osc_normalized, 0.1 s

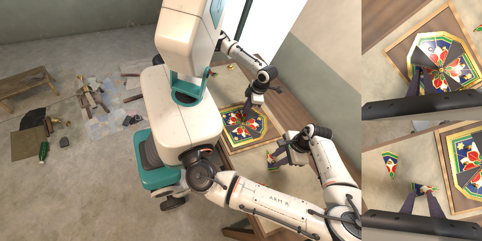R 447 -226 63, 0 0 -100, 40 92 0, 36. L 447 64 60, 0 0 -100, -43 -90 0, 11. Base. Camera -64 -324 795, 18 49 -85, 96 -29 3

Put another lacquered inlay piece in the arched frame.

[0.001, 0.000, -0.022, 0.001, 0.007, -0.007, 0.43, 0.004, 0.000, -0.007, 0.000, 0.000, 0.000, 0.99, 0.000, 0.000, 0.000]
